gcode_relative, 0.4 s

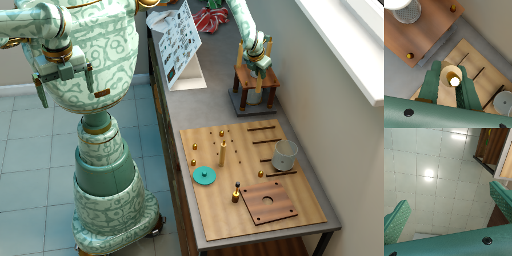R 430 -180 617, 1 0 -100, 0 100 0, 110. L 275 635 277, -5 38 -92, 99 15 1, 21. Base. Camera 1282 -358 1314, -59 39 -70, 53 85 3

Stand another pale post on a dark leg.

T2 G91 G1 X-17.3 Y80.9 Z13.3 A0.1 B0.4 C12.0 S9.8
